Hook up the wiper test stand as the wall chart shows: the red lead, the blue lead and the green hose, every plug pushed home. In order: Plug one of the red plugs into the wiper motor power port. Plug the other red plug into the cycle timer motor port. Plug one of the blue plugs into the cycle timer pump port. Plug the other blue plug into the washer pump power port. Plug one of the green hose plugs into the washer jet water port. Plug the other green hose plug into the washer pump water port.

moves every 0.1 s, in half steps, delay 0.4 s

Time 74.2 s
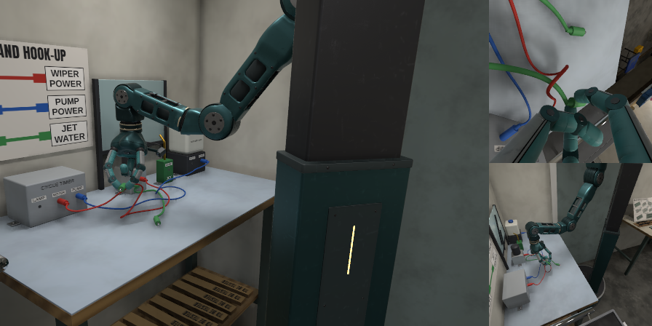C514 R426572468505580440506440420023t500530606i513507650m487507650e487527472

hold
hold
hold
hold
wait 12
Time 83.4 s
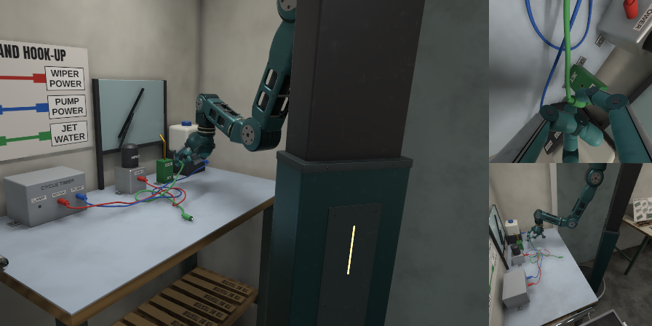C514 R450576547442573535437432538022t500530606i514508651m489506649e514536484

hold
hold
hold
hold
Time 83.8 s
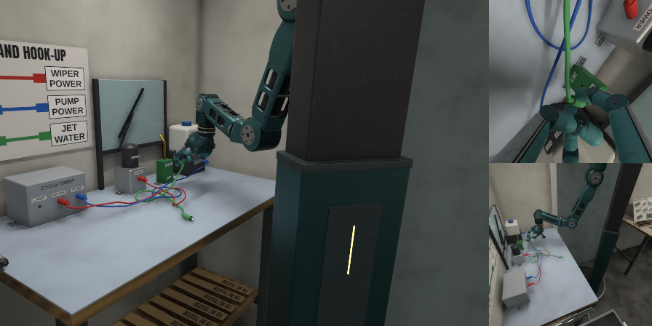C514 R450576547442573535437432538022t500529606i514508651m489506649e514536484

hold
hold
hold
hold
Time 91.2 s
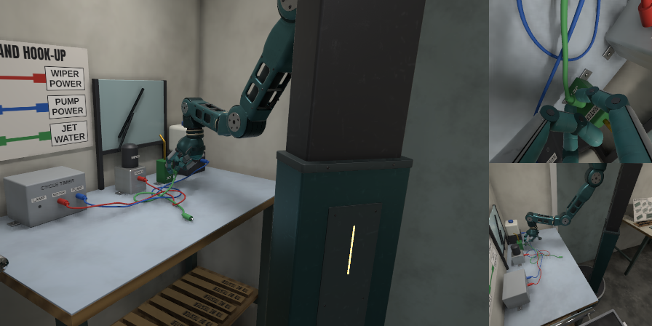C514 R443583549450583524427444539022t500530606i514508651m489506650e503529494

R496498506500508500500
R496496508502510500500
R498496508502512502500
hold
hold
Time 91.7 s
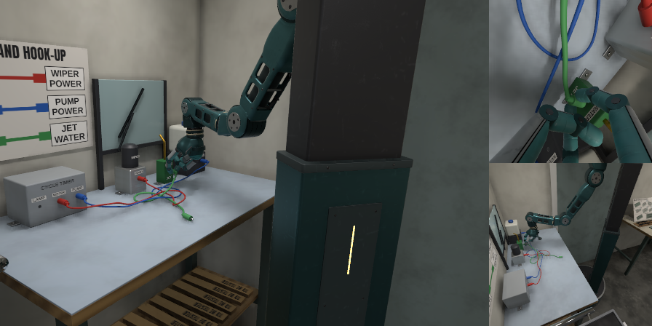C514 R443583549450583524427445540022t500529606i514508651m489506650e503529494

R497500510
R497500512
R497498512
hold
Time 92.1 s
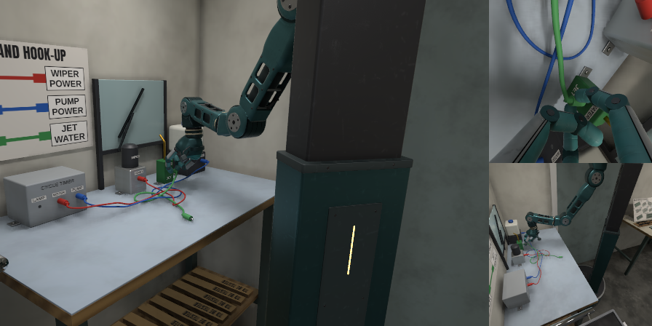C514 R443583549451583527430444544022t500530606i514508651m489506650e503529493

hold
hold
hold
hold
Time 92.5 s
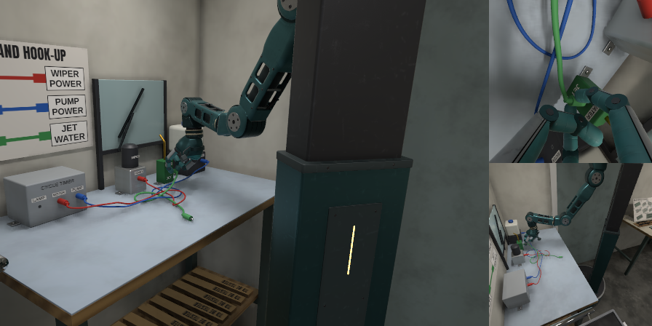C514 R443583549451583527430444544022t500530606i513508651m489506650e503529494

hold
hold
R493498514
R489496515
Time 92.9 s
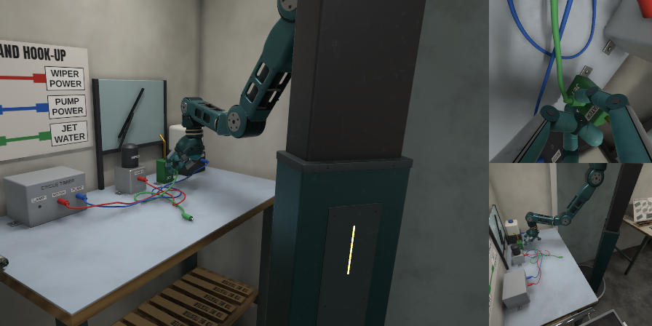C514 R443583549451583527430444544022t500529606i513508650m489506650e503529494

R489496515
hold
hold
R491498512
hold
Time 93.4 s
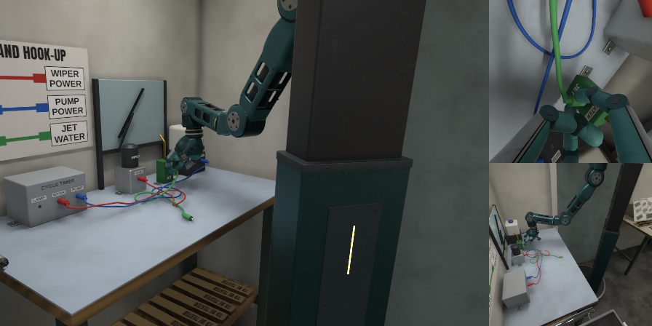C514 R443583550452583527430445545022t500530606i513508650m489507650e503528494

Rt500500498
R487498513
R483498515
R479498517
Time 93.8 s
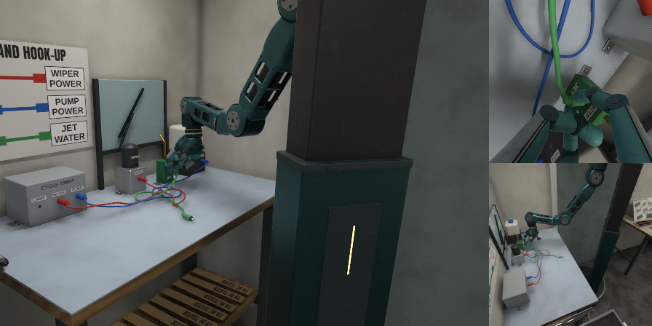C514 R443583550452583527430445545022t500529606i513507650m488507650e503528494

R477498517
hold
hold
hold
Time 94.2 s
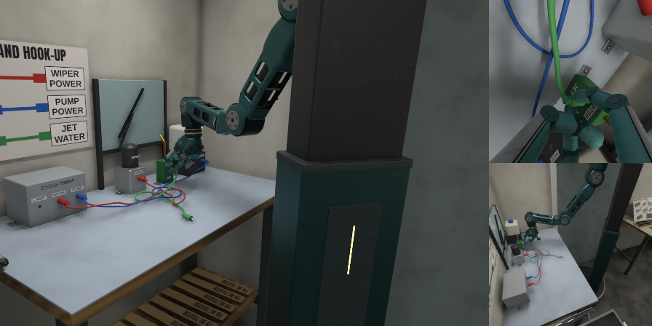C514 R442583550452583527430445545022t500529604i513507650m488507650e502528495

hold
R492498508502500500500
R498500502500500500500
R498500502
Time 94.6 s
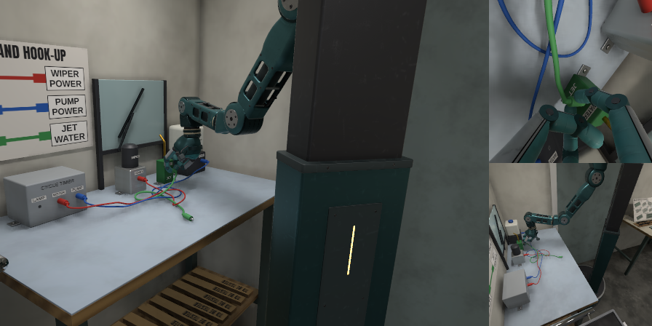C514 R441583551452584527430445545022t500529604i513507650m488507650e501527495

R498500502
hold
hold
Rt500500501i508505499m492505499
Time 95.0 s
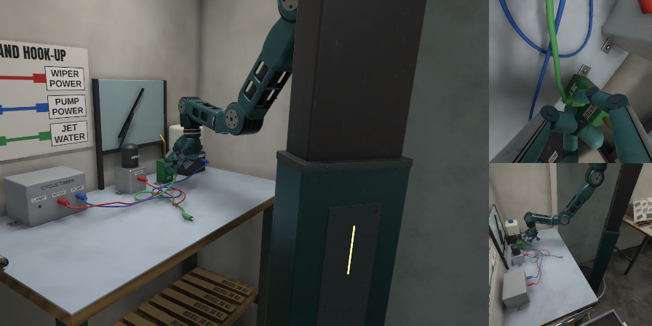C514 R441583550452584527429445545022t500529604i513507650m488507650e501527495

hold
Rt500500502i508505498m492505498
Ri507504500m492505500
Ri501501502m498501502
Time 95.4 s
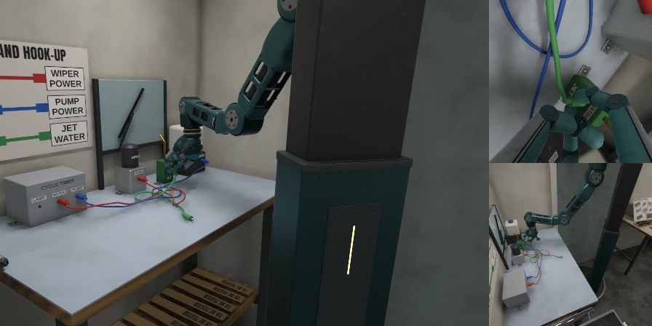C514 R441583550452584527429445545022t500529604i513507650m488507650e502528495

Rt500500498i498499503m501499503
hold
Ri497499502m503499502
hold
